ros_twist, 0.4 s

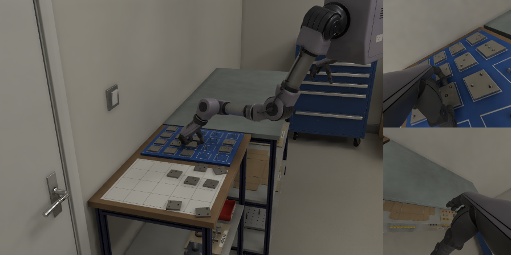R 363 -402 196, 0 0 -100, 100 0 0, 96, tips 15 -12 123, 26 105 124, 5 106 125, -16 106 122, -40 102 103. L 530 390 17, -4 -16 -99, -77 -62 13, 28, tips 14 -17 109, 23 -75 110, 5 -45 62, -12 -43 56, -28 -40 51. Base. Camera -676 1475 809, 68 -61 -40, -68 -74 -2

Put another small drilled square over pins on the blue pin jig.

right_twist: {linear: {x: 0.000, y: 0.000, z: 0.000}, angular: {x: 0.00, y: 0.00, z: 0.00}}
right_gripper: {position: 0.096}
right_thumb: {thumb_x: 0.000, thumb_y: 0.000, thumb_z: 0.000}
right_index: {index_x: 0.000, index_y: 0.000, index_z: 0.000}
right_middle: {middle_x: 0.000, middle_y: 0.000, middle_z: 0.000}
right_ring: {ring_x: 0.000, ring_y: 0.000, ring_z: 0.000}
right_little: {little_x: 0.000, little_y: 0.000, little_z: 0.000}
left_twist: {linear: {x: 0.000, y: 0.000, z: -0.009}, angular: {x: 0.00, y: 0.00, z: 0.00}}
left_gripper: {position: 0.013}
left_thumb: {thumb_x: -0.001, thumb_y: 0.008, thumb_z: 0.002}
left_index: {index_x: 0.001, index_y: -0.007, index_z: 0.002}
left_middle: {middle_x: 0.000, middle_y: 0.000, middle_z: 0.000}
left_ring: {ring_x: 0.000, ring_y: 0.000, ring_z: 0.000}
left_little: {little_x: 0.000, little_y: 0.000, little_z: 0.000}
cmd_vel: {linear: {x: 0.000, y: 0.000}, angular: {z: 0.000}}
